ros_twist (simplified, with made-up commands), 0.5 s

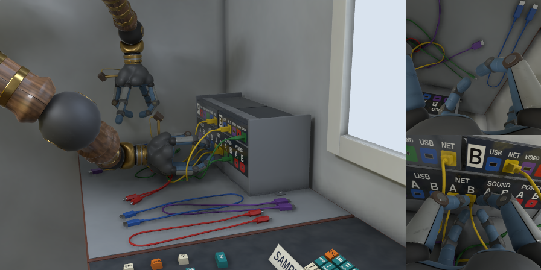R 810 103 867, 100 -2 -6, -6 -79 -62, 27, tips 0 -23 179, 22 0 179, 0 23 179, -23 0 179. L 644 370 939, 0 -1 -100, -87 48 0, 21, tips 0 20 163, 146 0 158, 0 -20 163, -146 0 157. Base. Camera 461 -1056 1209, 27 93 -23, 96 -29 -3

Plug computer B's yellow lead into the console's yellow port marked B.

right_twist: {linear: {x: -0.135, y: -0.002, z: 0.037}, angular: {x: 0.00, y: 0.01, z: 0.00}}
right_gripper: {position: 0.000}
right_thumb: {thumb_x: 0.000, thumb_y: 0.026, thumb_z: -0.014}
right_index: {index_x: -0.037, index_y: -0.001, index_z: -0.021}
right_middle: {middle_x: 0.000, middle_y: -0.037, middle_z: -0.020}
right_ring: {ring_x: 0.041, ring_y: 0.000, ring_z: -0.020}
left_twist: {linear: {x: 0.183, y: 0.022, z: -0.088}, angular: {x: -0.01, y: 0.01, z: -0.01}}
left_gripper: {position: 0.021}
left_thumb: {thumb_x: 0.000, thumb_y: 0.000, thumb_z: 0.000}
left_index: {index_x: 0.000, index_y: 0.000, index_z: 0.000}
left_middle: {middle_x: 0.000, middle_y: 0.000, middle_z: 0.000}
left_ring: {ring_x: 0.000, ring_y: 0.000, ring_z: 0.000}
cmd_vel: {linear: {x: 0.000, y: 0.000}, angular: {z: 0.002}}
